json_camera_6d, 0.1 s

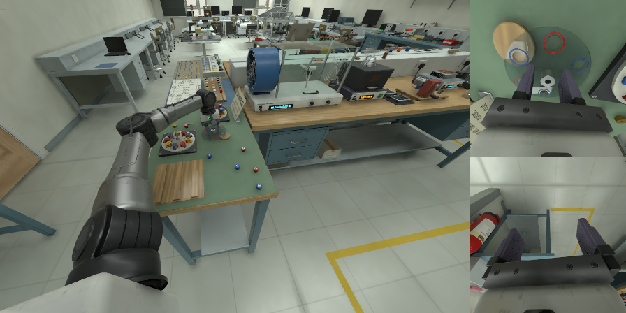R 373 539 -155, 0 71 70, -36 -65 67, 94. L -115 -142 838, 11 73 67, -98 18 -3, 44. Base. Head 69 45. Camera 512, 0 -71 -70
{"right": {"position": [0.373, 0.539, -0.155], "rotation": [-0.934, 0.251, -0.254, -0.357, -0.655, 0.666], "gripper": 0.094}, "left": {"position": [-0.115, -0.142, 0.838], "rotation": [0.139, 0.655, -0.743, -0.984, 0.176, -0.028], "gripper": 0.044}, "base": [0.000, 0.000, 0.000], "head": [1.206, 0.778]}

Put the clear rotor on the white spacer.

{"right": {"position": [0.373, 0.539, -0.155], "rotation": [-0.934, 0.251, -0.254, -0.357, -0.655, 0.666], "gripper": 0.094}, "left": {"position": [-0.115, -0.142, 0.838], "rotation": [0.147, 0.654, -0.742, -0.983, 0.182, -0.034], "gripper": 0.004}, "base": [0.000, 0.000, 0.000], "head": [1.206, 0.778]}
